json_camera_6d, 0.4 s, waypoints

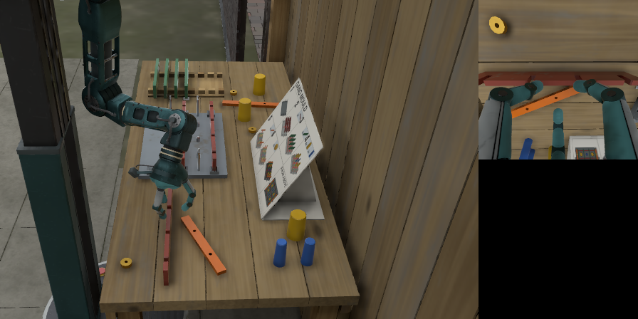R -190 129 1450, -4 81 59, 43 -52 74, 58, tips 0 -37 152, 32 19 152, -33 19 153. Base. Camera 1054, 5 -81 -58
{"arm": {"position": [-0.190, 0.129, 1.450], "rotation": [-0.900, -0.285, 0.330, 0.435, -0.519, 0.736], "gripper": 0.058, "thumb": [0.000, -0.037, 0.152], "index": [0.032, 0.019, 0.152], "middle": [-0.033, 0.019, 0.153]}, "base": [0.000, 0.000, 0.000]}

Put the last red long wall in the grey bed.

{"arm": {"position": [-0.198, 0.142, 1.451], "rotation": [-0.896, -0.288, 0.338, 0.442, -0.508, 0.739], "gripper": 0.058, "thumb": [0.000, -0.038, 0.152], "index": [0.033, 0.019, 0.152], "middle": [-0.033, 0.019, 0.152]}, "base": [0.000, 0.000, 0.000]}
